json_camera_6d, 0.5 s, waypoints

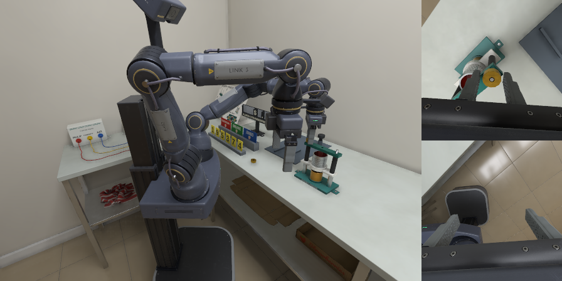R 189 37 529, 6 90 43, -7 44 -90, 110. L 435 -5 866, 7 90 43, 31 -43 85, 38. Base. Camera 588, -6 -90 -43
{"right": {"position": [0.189, 0.037, 0.529], "rotation": [0.995, -0.026, -0.092, -0.071, 0.438, -0.896], "gripper": 0.110}, "left": {"position": [0.435, -0.005, 0.866], "rotation": [-0.948, -0.077, 0.308, 0.311, -0.429, 0.848], "gripper": 0.038}, "base": [0.000, 0.000, 0.000]}

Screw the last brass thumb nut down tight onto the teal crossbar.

{"right": {"position": [0.189, 0.037, 0.529], "rotation": [0.995, -0.026, -0.092, -0.071, 0.437, -0.896], "gripper": 0.110}, "left": {"position": [0.422, -0.055, 0.848], "rotation": [-0.974, -0.044, 0.222, 0.219, -0.437, 0.873], "gripper": 0.038}, "base": [0.000, 0.000, 0.000]}
